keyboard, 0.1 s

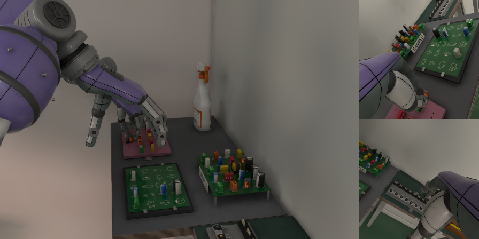R -96 261 577, 0 100 0, 99 0 15, 96, tips 15 -12 123, 21 106 124, 4 106 125, -13 107 122. L -153 462 1040, 0 100 0, -89 1 45, 3, tips 15 -33 124, 16 -60 125, 7 -44 66, -10 -41 58. Base. Camera 546, 0 37 93, 100 1 0

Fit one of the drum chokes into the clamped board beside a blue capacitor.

L> d10 s21 q7 x3
